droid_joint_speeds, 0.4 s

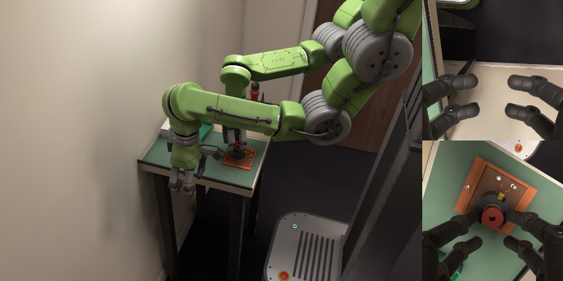R joints -43 1 26 65 144 112 66, 388 87 59, 0 0 -100, -50 87 0, 31, tips 18 -23 147, 18 23 147, -18 21 146, -18 -21 146. L joints 20 2 9 94 132 131 25, 435 326 100, 0 0 -100, -4 100 0, 31, tips 18 23 131, 18 -23 131, -18 -22 130, -18 23 130. Torso joints 835. Base. Camera 168 885 761, 27 -72 -64, -94 -34 0

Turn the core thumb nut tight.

[-0.09, -0.13, 0.18, -0.07, 0.02, -0.04, -2.10, 0.76, 0.000, 0.000, 0.000, 0.000, 0.000, 0.000, 0.000, 0.000, 0.000, 0.000, 0.000, 0.000, 0.00, 0.00, 0.00, 0.00, 0.00, 0.00, 0.00, 0.76, 0.000, 0.000, 0.000, 0.000, 0.000, 0.000, 0.000, 0.000, 0.000, 0.000, 0.000, 0.000, 0.000, 0.000, 0.000, 0.000]
